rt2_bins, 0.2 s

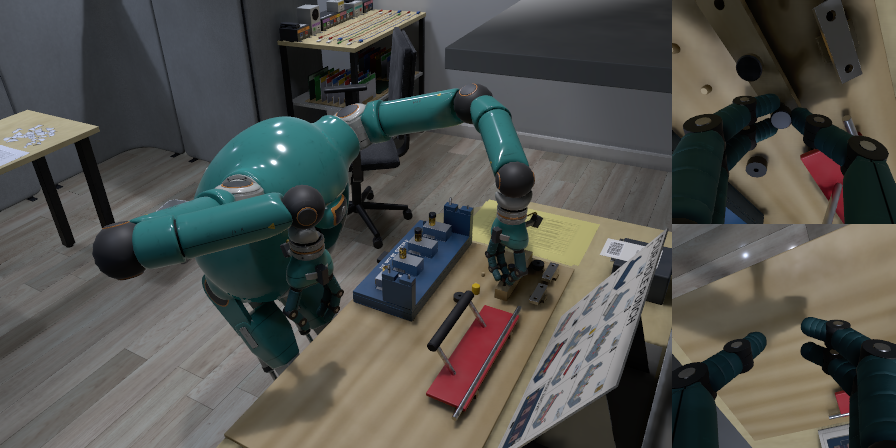R 349 -344 144, -1 -1 -100, 30 95 -1, 28, tips 0 -23 145, 12 22 146, -12 21 146. L 579 44 62, 0 0 -100, 85 -52 0, 8, tips 0 13 145, 12 -11 147, -12 -12 146. Base. Camera 886 -1003 852, -50 70 -52, 84 54 -7

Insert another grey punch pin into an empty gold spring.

0 128 128 128 128 128 128 198 128 128 128 128 128 128 128 128 128 128 128 134 128 128 128 255 128 128 128 128 129 128 128 129 127 128 128 128
